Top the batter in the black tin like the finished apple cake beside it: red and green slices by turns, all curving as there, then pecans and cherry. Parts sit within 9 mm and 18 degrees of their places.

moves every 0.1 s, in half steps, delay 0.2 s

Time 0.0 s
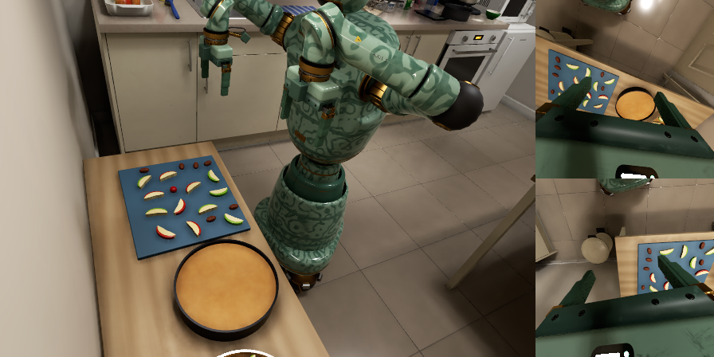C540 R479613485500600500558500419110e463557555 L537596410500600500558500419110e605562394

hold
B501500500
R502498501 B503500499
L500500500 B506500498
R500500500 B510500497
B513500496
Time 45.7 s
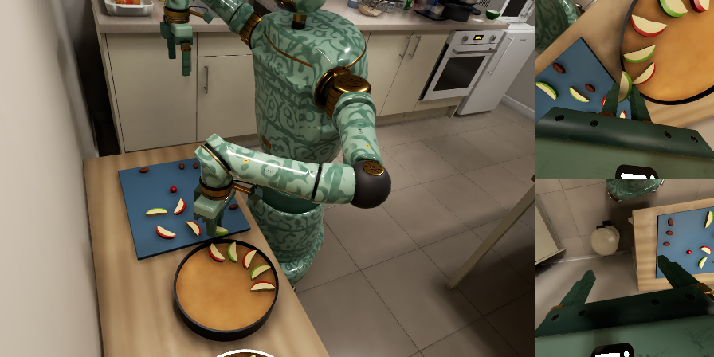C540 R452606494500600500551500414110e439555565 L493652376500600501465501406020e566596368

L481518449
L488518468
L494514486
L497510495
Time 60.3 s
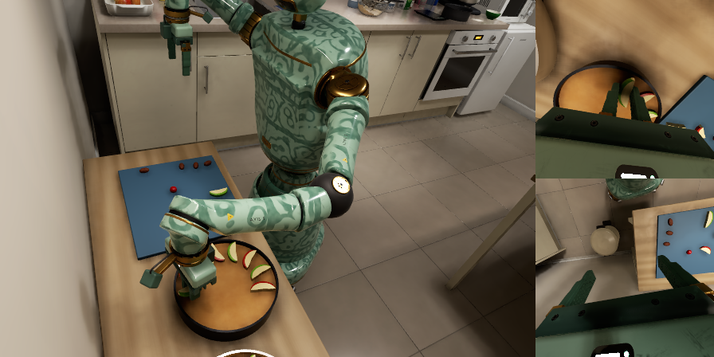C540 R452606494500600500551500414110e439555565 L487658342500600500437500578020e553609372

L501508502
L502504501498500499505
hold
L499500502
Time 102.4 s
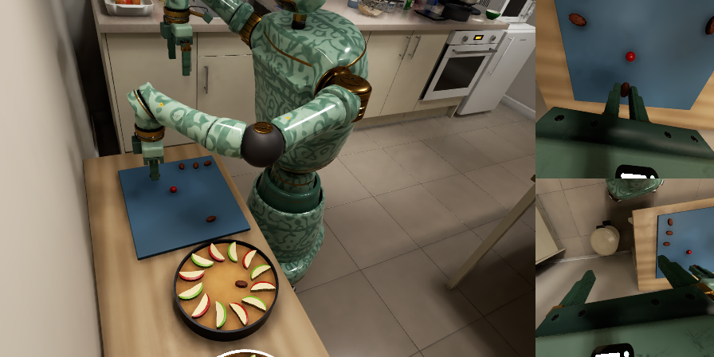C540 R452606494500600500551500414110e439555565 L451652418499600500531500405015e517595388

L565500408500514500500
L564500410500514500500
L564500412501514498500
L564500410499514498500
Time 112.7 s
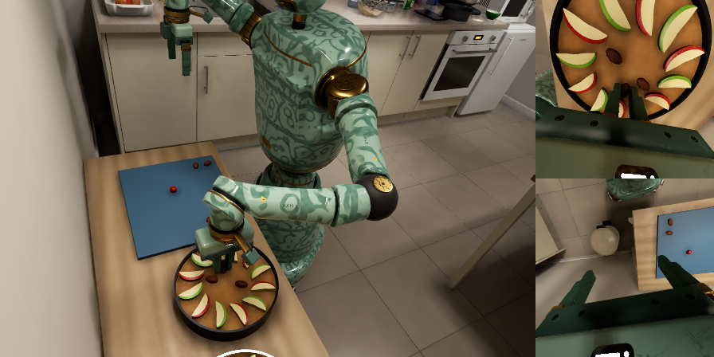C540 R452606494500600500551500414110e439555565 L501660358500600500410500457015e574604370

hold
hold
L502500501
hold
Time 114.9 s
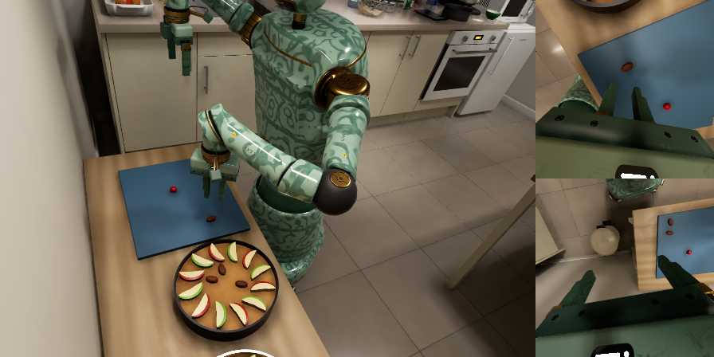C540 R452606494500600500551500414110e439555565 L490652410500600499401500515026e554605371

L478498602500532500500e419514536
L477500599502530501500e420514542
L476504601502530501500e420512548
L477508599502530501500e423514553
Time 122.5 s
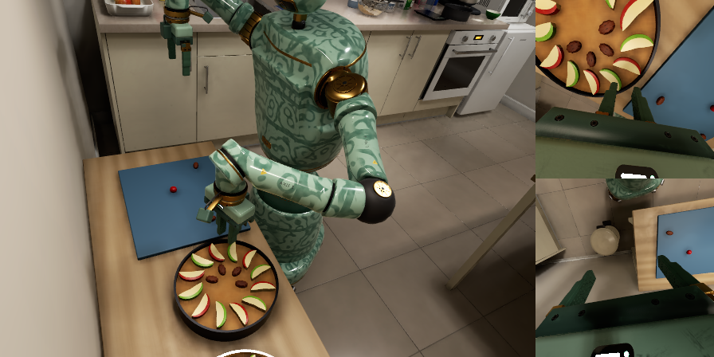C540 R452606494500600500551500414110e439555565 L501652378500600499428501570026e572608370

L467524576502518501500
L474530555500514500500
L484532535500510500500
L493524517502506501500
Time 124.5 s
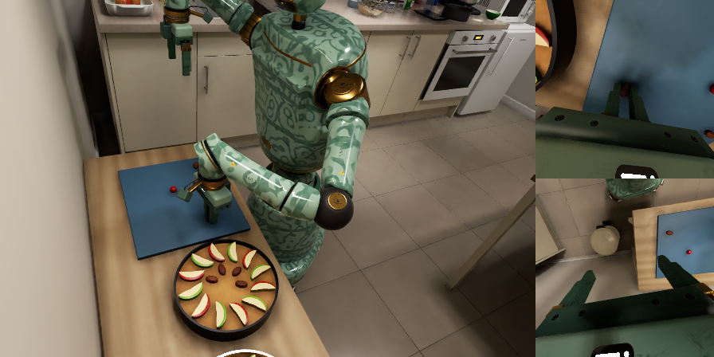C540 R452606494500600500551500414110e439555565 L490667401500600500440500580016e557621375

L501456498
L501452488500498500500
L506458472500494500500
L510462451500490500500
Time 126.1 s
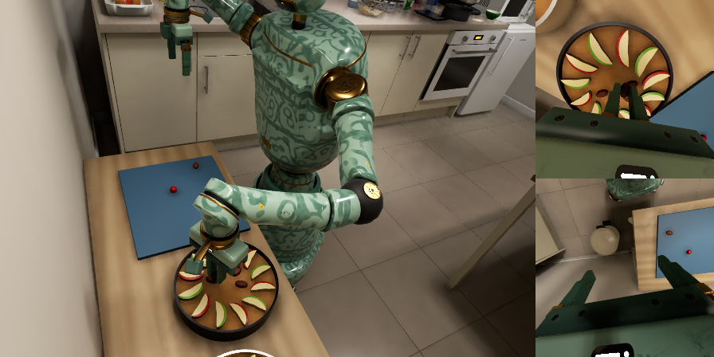C540 R452606494500600500551500414110e439555565 L499654347500600500419500559016e568609370

L499508496
L500504500
hold
hold
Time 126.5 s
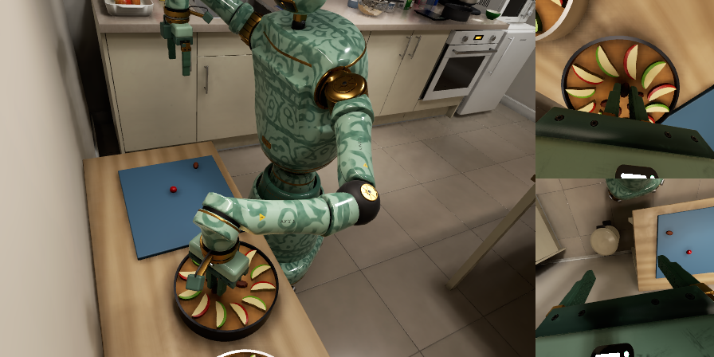C540 R452606494500600500551500414110e439555565 L500657344500600500418500557016e567610371

hold
L501506502
L501514504
L501516502
L502514501
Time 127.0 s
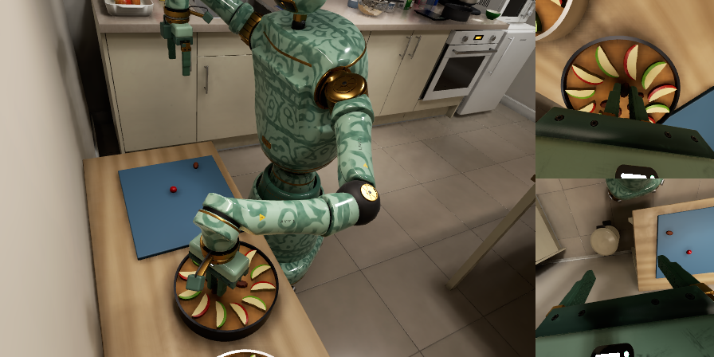C540 R452606494500600500551500414110e439555565 L500658344500600500418500557016e567611371

L502508501
L499504502499500502505
hold
L502500501
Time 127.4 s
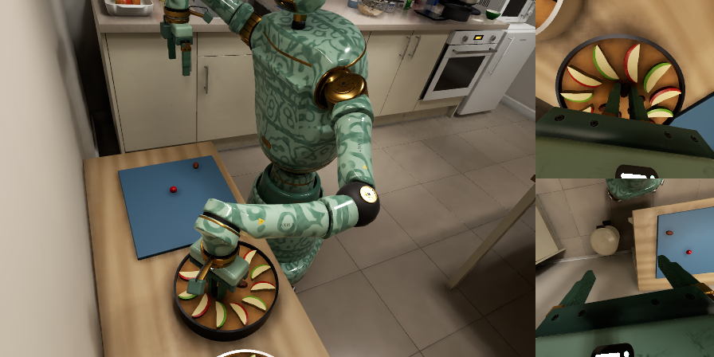C540 R452606494500600500551500414110e439555565 L500661344500600500418500557016e567612371

hold
hold
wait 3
L500480500
L499464502500498500500
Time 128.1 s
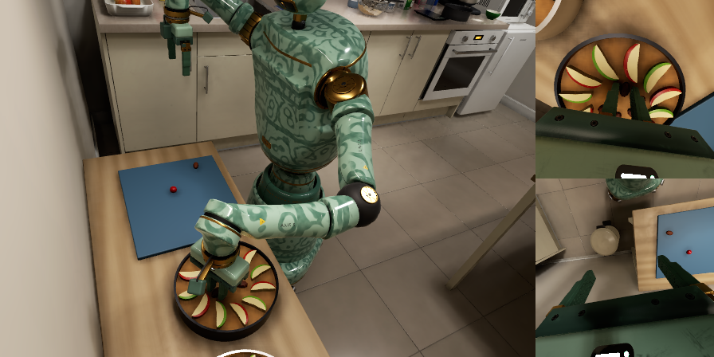C540 R452606494500600500551500414110e439555565 L500661344499600500418500557021e568612371

L496466513500496500500
L494478529501494498506
L488484551501488498500
L480486571500484500500
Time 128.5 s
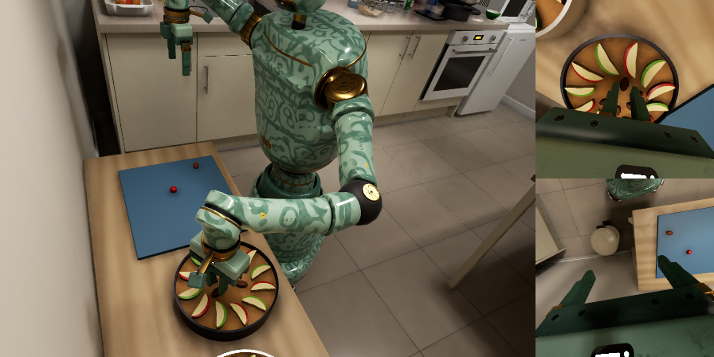C540 R452606494500600500551500414110e439555565 L500656345499600500417500556021e568610371

L475488589502482501500
L475492597502482501500
L472494600500482500500
L472496600500484500500
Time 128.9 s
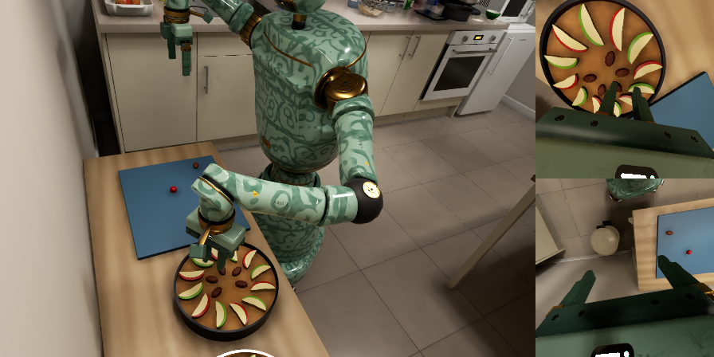C540 R452606494500600500551500414110e439555565 L496653359500600500411500546027e567608370

L472498600502484501500
L472500602502482501500
L474500601502482501500
L474500601502482501500
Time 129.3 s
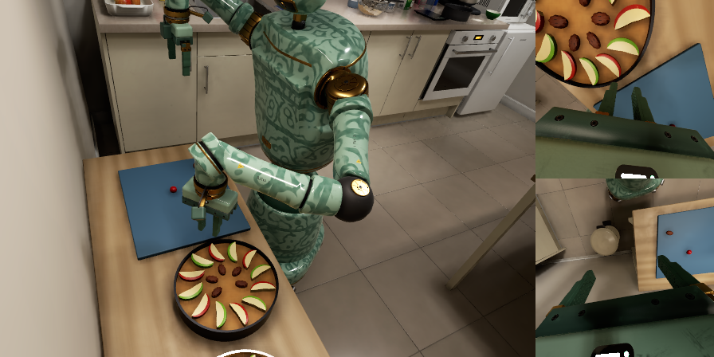C540 R452606494500600500551500414110e439555565 L490652381500600499406500535027e562608371

L472498600502482501500e440504514
L472498600500482500500e433504519
L472498600500484500500
L475500599502484501500
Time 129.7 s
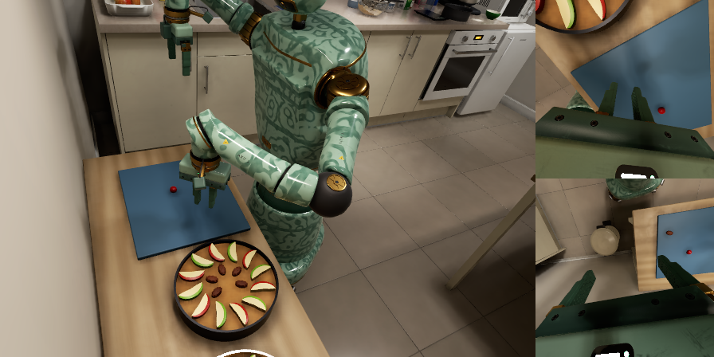C540 R452606494500600500551500414110e439555565 L485652403500600500402500522027e550608373

L474500601502482501500
L473500598500482500500
L472502600500482500500
L475508599502482501500e430502551
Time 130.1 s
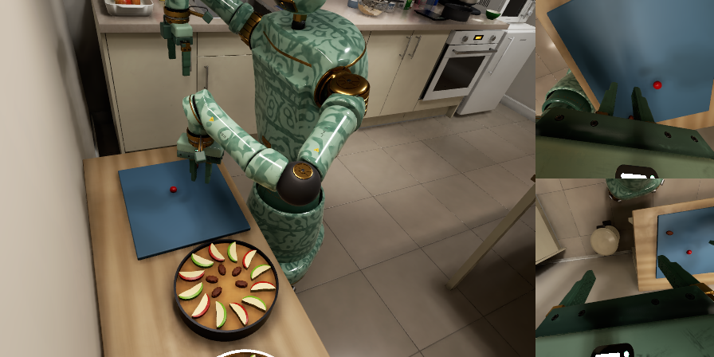C540 R452606494500600500551500414110e439555565 L479652425500600500400500509027e534607378

L477514589502484501500e438512551
L480524580502484501500
L483530560499486502500
L490532537499490502500
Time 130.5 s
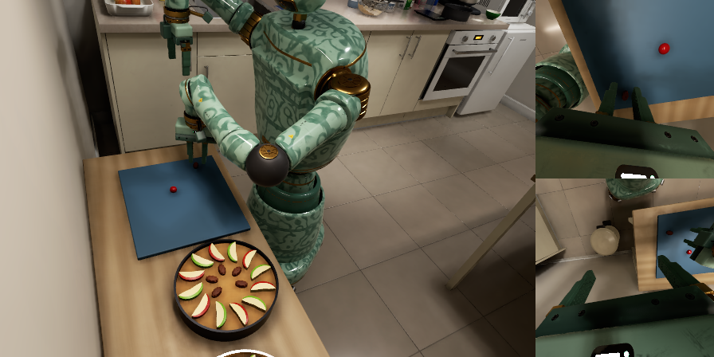C540 R452606494500600500551500414110e439555565 L473654446500600500400500496027e519607389

L497522518
L501512504
hold
hold
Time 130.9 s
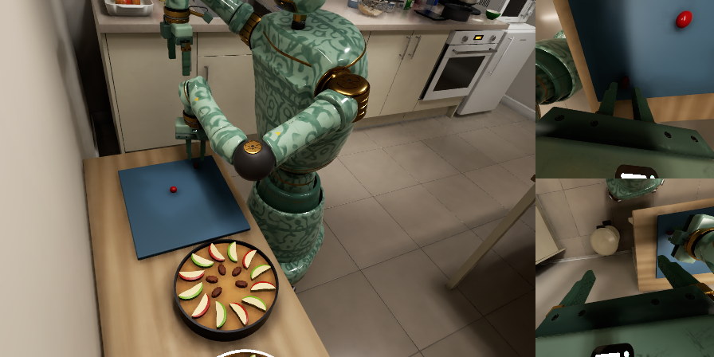C540 R452606494500600500551500414110e439555565 L471660455500600500401500488027e513610396

hold
L500512500500496500500
L501526498500494500497
L501528498500496500500
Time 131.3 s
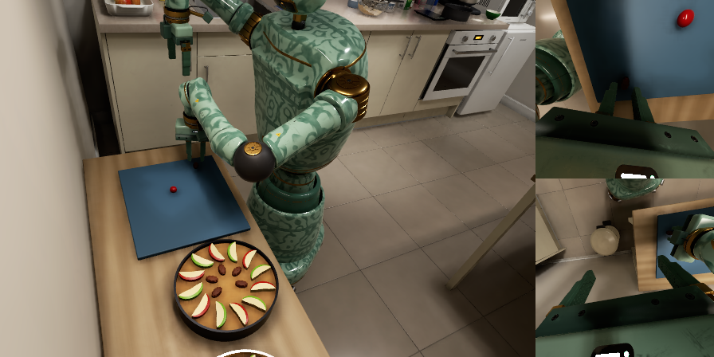C540 R452606494500600500551500414110e439555565 L471661455500600500401500488027e513611396

L501522498500498500497
L500514500
L502506501500500500497
hold
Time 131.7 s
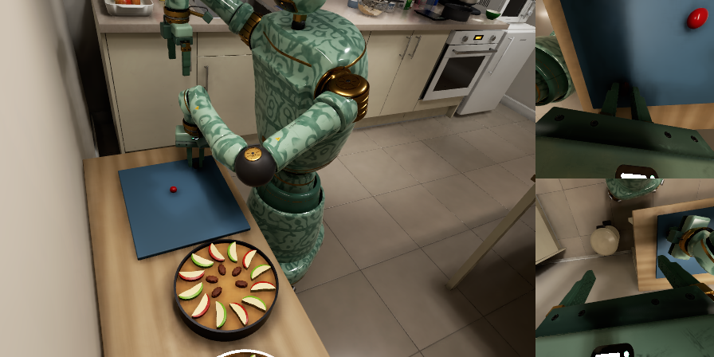C540 R452606494500600500551500414110e439555565 L471667454500600500401500485021e514615396

L500500500500500500497
hold
L502498501500500500497
hold
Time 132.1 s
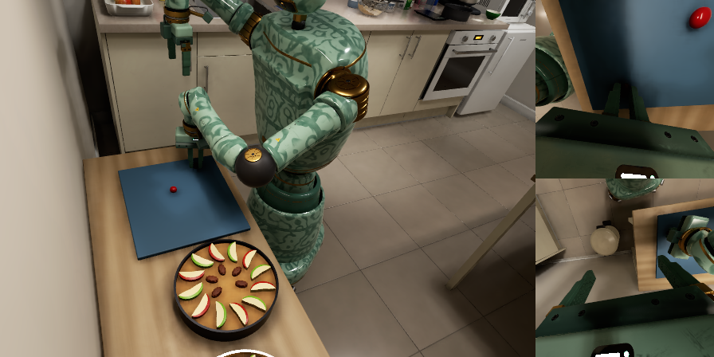C540 R452606494500600500551500414110e439555565 L471667454500600500401500485016e515615396

L500496500
L500476500499500502496
L501456498499500502508
L505452489
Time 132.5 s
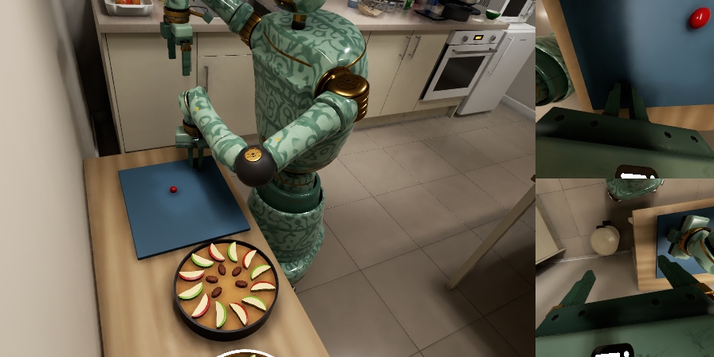C540 R452606494500600500551500414110e439555565 L471667454500600500401500485015e514615396

L511458474501498498500e512474478
L518462449501494498500e533478463
L526468428500492500500
L532474413500492500500
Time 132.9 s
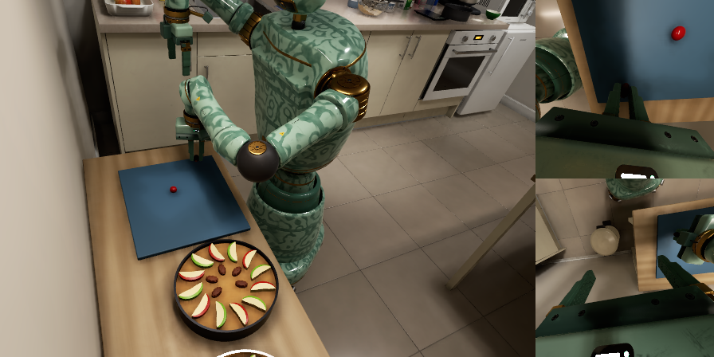C540 R451606494500600500551500414110e439555565 L472657450500600500401500484015e515609393

L534482406500494500500
L536488402500494500500
L536494400499492498500
L536498400499492498500e581504464
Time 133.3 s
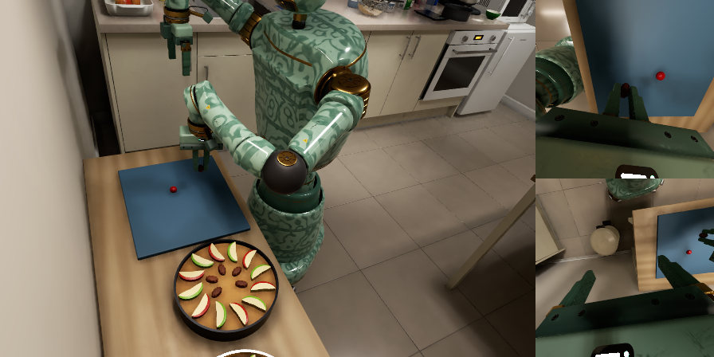C540 R451606494500600500551500414110e439555565 L479652431499600501402499479015e529604381

L536500400498494499500
L536500402498494499500
L536498400500492500500
L536500402500492500500
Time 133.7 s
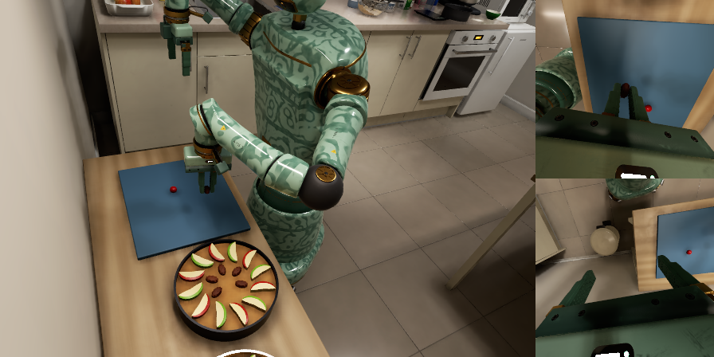C540 R451606494500600500551500414110e439555565 L486652409500600500404500473015e547605373

L536500402498492499500
L536498402498492499500
L536498402500494500500
L536500402500494500500
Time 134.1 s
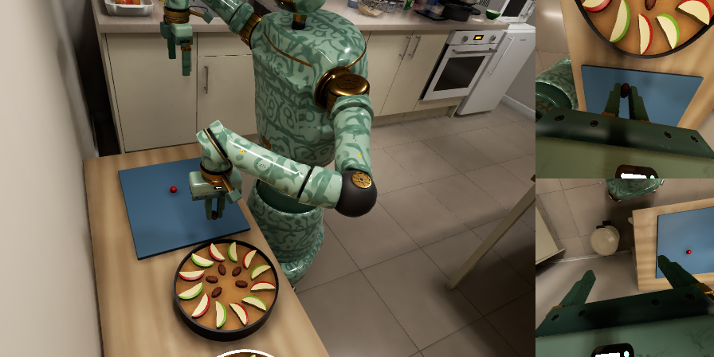C540 R452606494500600500551500414110e439555565 L493652387500600500405500468015e562603370

L536500400498492499500
L536500402498492499500
L535504404498492501500
L531508409498492501500
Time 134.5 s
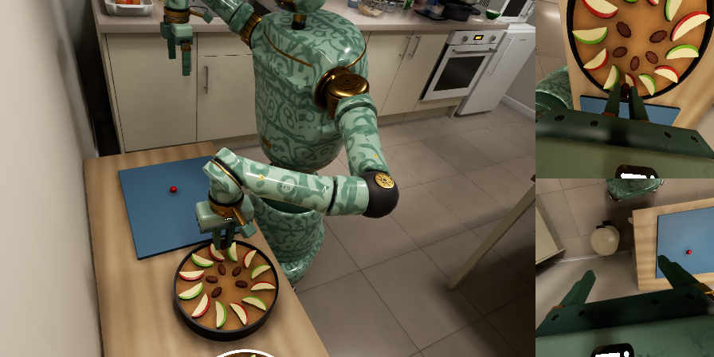C540 R452606494500600500551500414110e439555565 L501652366500600501407500463015e573602369

L528512421498494499500
L520514443498496499500
L514518464498496499500
L507514483
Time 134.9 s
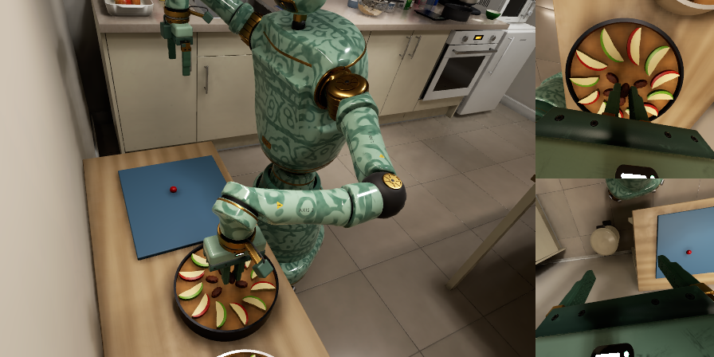C540 R452606494500600500551500414110e439555565 L507654347500600500409500458015e577602369

L501508496
hold
L499500502
hold
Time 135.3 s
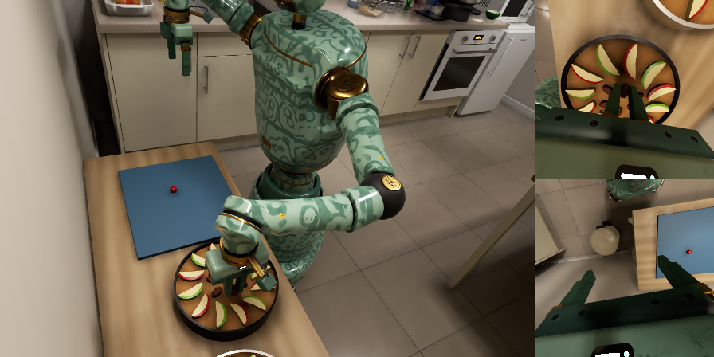C540 R452606494500600500551500414110e439555565 L508657343500600500410500457015e577603370

hold
L499508502
L499516502
L499518502
L499514502
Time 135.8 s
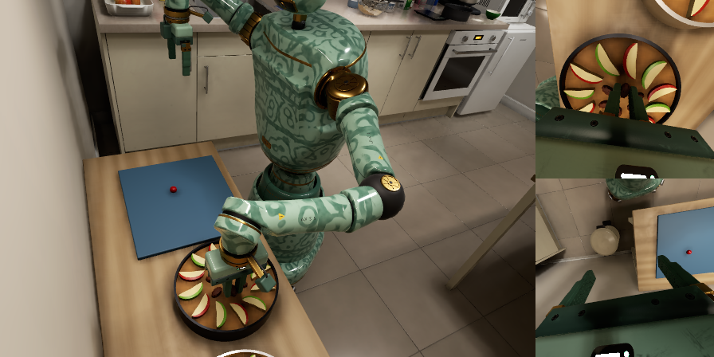C540 R452606494500600500551500414110e439555565 L508658344500600500410500457015e576603370

L500508500502500501500
L502504501502500501510
L501502502500500500505
hold
